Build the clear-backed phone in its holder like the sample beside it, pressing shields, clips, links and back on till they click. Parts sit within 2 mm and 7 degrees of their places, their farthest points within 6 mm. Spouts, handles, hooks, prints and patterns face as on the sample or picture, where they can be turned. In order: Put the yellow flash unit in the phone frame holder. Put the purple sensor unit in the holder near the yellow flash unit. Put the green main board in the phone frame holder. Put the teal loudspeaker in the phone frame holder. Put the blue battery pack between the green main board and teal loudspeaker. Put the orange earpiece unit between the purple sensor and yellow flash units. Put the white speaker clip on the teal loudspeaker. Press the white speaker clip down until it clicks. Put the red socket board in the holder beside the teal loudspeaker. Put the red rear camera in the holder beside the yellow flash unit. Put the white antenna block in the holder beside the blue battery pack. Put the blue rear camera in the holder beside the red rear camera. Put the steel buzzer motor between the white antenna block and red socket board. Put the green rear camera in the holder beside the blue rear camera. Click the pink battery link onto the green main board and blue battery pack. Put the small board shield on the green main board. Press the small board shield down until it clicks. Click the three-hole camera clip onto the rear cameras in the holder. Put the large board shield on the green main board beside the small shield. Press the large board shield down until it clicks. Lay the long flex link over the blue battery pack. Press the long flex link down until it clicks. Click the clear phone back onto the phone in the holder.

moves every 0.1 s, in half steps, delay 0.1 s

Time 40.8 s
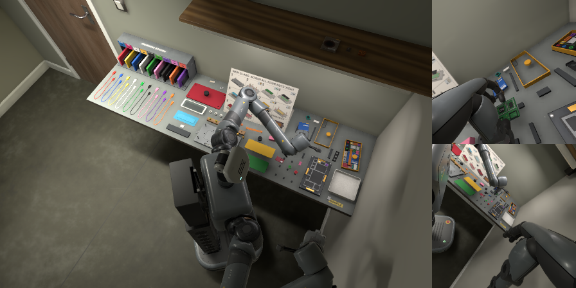C562 R560782290501597475550521584096t517487622i529606623m506607625r482607621e487773239 L591864438500600500469500405021t517480608i526429609m506456565r487458558e515805479

L553502412500502500500e588506441
L554500414e587474439
L552500415e582464436
L548502420e569474435
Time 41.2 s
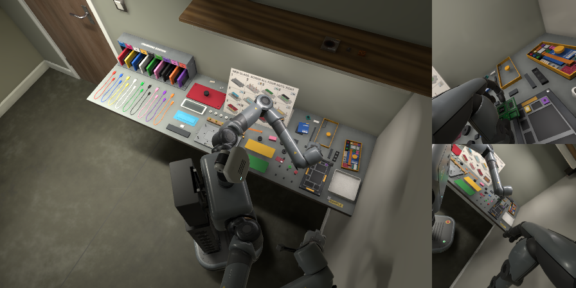C562 R561782290500597475550521584096t517487622i529606623m506607625r482607621e487772239 L603864420499600500468500405021t517480608i526429609m506456565r487458558e534807467

L539510437e549496445
L525522460e527510463
L513528481
L505522494
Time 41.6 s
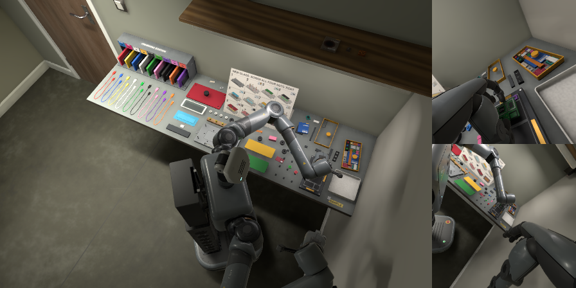C562 R561782290500597475550521584096t517487622i529606623m506607625r482607621e487772239 L610867408499600500468500405021t517480608i526429609m506456565r487458558e546805455

L500514500
L500506500
hold
hold
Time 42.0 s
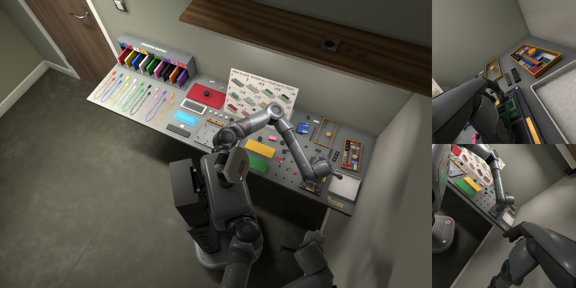C562 R561782290500597475550521584096t517487622i529606623m506607625r482607621e487772239 L611870407499600500468500405021t517480608i526429609m506456565r487458558e546806453

hold
L498502501
L498504501
L500506500
L500506500
hold
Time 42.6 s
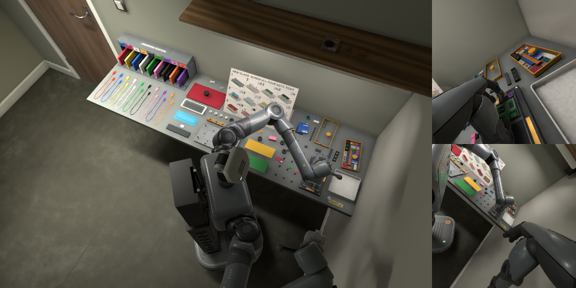C562 R561782290500597475550521584096t517487622i529606623m506607625r482607621e487772239 L611870407500600500468500405021t517480608i526429609m506456565r487458558e546807453

L500502500
L500502500
hold
hold
Lt500499499i500503499
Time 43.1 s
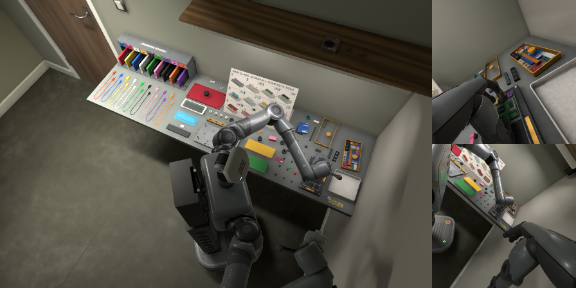C562 R560782290500597475550521584096t517487622i529606623m506607625r482607621e487772239 L611871407500600500468500405021t517480608i526429609m506456565r487458558e546807453

Lt500501500i500501500
Li500499500
Lt500502500i500498500
Lt500503500i500497500
Lt500502500i500497500
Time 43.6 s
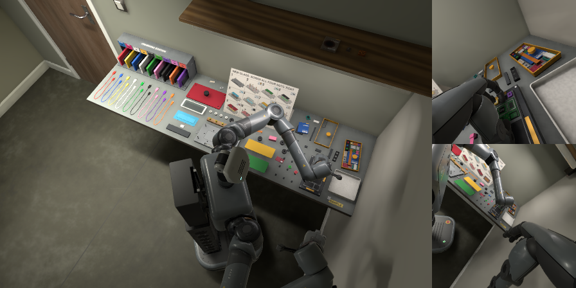C562 R561782290500597475550521584096t517487622i529606623m506607625r482607621e487772239 L611871407500600500468500405022t517481608i526429609m506456565r487458558e546807453

Li500497500
Li500497500
hold
Li500499500m500500501r500500501
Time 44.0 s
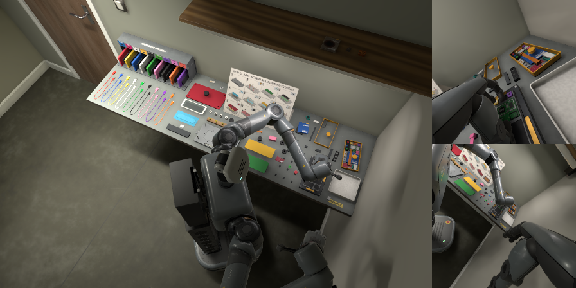C562 R561782290500597475550521584096t517487622i529606623m506607625r482607621e487772239 L611871407500600500468500405026t517483608i527425609m506456565r487458558e546807453

hold
hold
L500486507501502502500t500495500i499505500m500500510r500502508
L499474518502506503500
L499470543506514508500i499505500m500500507
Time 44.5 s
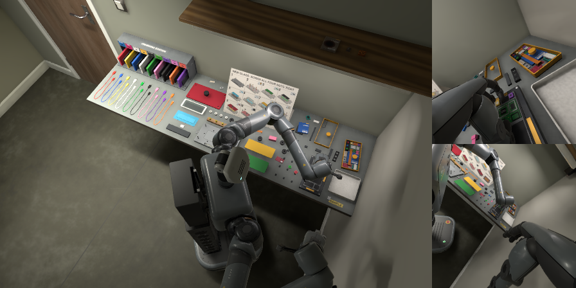C562 R561782290500597475550521584096t517487622i529606623m506607625r482607621e487772239 L611869408499600500467500406023t517481608i526427609m506457571r487459563e546807454

L501474569508524514500t500498500i499503500
L500486589513532518500t500498500i500502500e465462547
L501496603517536520500
L499500607520538520500t501500499i500503499r500500499
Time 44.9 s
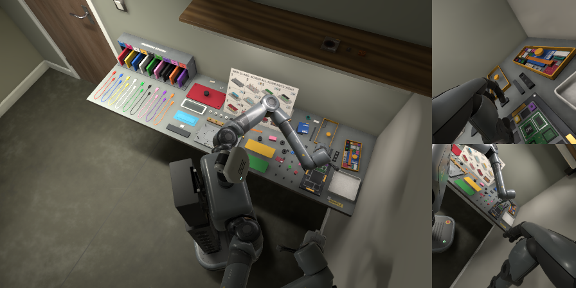C562 R560782290500597475550521584096t517487622i529606623m506607625r482607621e487773239 L610865424489599509449502414017t517477608i526431609m506456575r487460567e541800462

L499500607519538519500t500500499i500501500r500499500
L498502606520538518500i500502500r500500499e458474538
L498500606522538514500t500499500i500499500r500500501e454474536
L498500606524538512500i500499500e451478535
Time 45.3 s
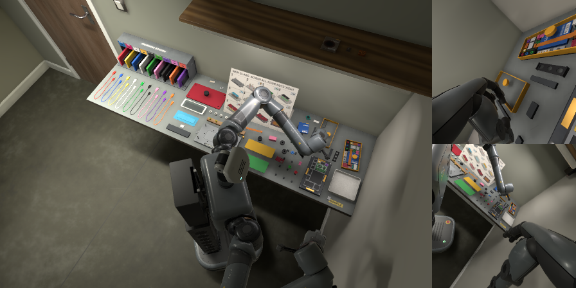C562 R561782290500597475550521584096t517487622i529606623m506607625r482607621e487773239 L610865448480594528427505432016t517477607i526433609m506456575r487459566e532795470

L496502607524536512500e452482530
L495502605524536510500e448482530
L495502605525538507500
L494506601524536505500
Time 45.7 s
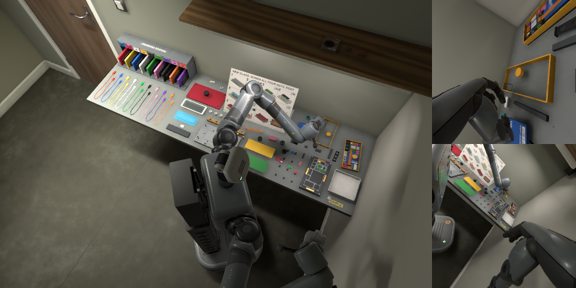C562 R561782290500597475550521584096t517487622i529606623m506607625r482607621e487772239 L609865472484586549411508456015t517476607i526432609m506456575r487460567e521790477

L493510589522532504500
L495520565516524501500
L497534540510514500500
L500530517504506499500
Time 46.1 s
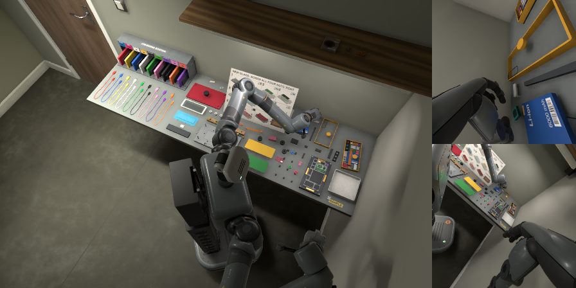C562 R560782290500597475550521584096t517487622i529606623m506607625r482607621e487772239 L608868489493577563403510477015t517476607i526432609m506456575r487460567e512790481

L501522504
hold
L499502498
L499500498
